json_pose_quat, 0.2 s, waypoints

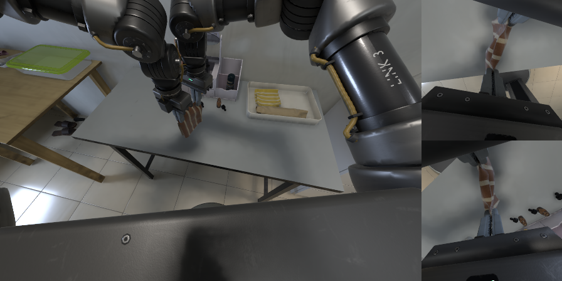R 544 10 168, -3 3 -100, 62 79 0, 4. L 466 74 168, 4 -3 -100, -62 -79 0, 3. Base. Head -5 58. Camera 119 -6 555, 53 -5 -85, -9 -100 0
{"right": {"position": [0.544, 0.010, 0.168], "rotation": [0.021, -0.327, -0.945, -0.009], "gripper": 0.004}, "left": {"position": [0.466, 0.074, 0.168], "rotation": [0.009, 0.944, -0.328, 0.024], "gripper": 0.003}, "base": [0.000, 0.000, 0.000], "head": [-0.089, 1.011]}

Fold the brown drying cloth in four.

{"right": {"position": [0.540, 0.006, 0.176], "rotation": [0.025, -0.384, -0.923, -0.009]}, "left": {"position": [0.469, 0.079, 0.176], "rotation": [0.011, 0.923, -0.385, 0.024], "gripper": 0.000}, "head": [-0.090, 1.010]}
